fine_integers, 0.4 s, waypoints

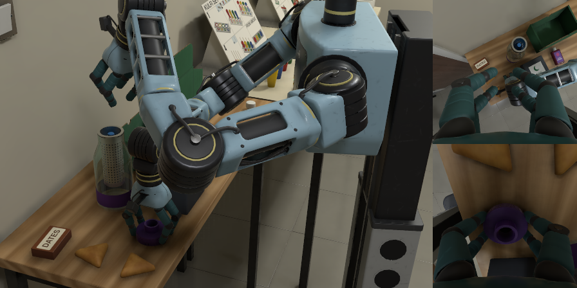R 424 86 18, 0 0 -100, 95 -32 0, 56, tips 19 -35 130, 19 37 131, -19 37 131, -19 -35 131. L 485 85 355, 31 -30 -90, -69 -72 0, 23, tips 19 20 131, 19 -20 131, -19 -20 131, -19 20 131. Base. Camera 219 1139 827, 5 -88 -48, -100 -7 2
42446,8648,1802,-25505,-18312,27,5570,1928,-3483,13040,1857,3707,13133,-1857,3716,13133,-1857,-3489,13091,48483,8518,35522,26985,-10848,6190,2333,1857,1994,13083,1857,-1960,13066,-1857,-2030,13092,-1857,2011,13082,0,0,0

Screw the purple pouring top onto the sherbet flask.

42433,8554,2037,-25500,-18309,19,4070,1807,-1204,12482,1857,13,11981,-1857,-26,11981,-1857,-53,12042,48480,8522,35526,27002,-10861,6169,2301,1857,1998,13080,1857,-1890,13061,-1857,-2046,13095,-1857,2019,13076,-16,10,1
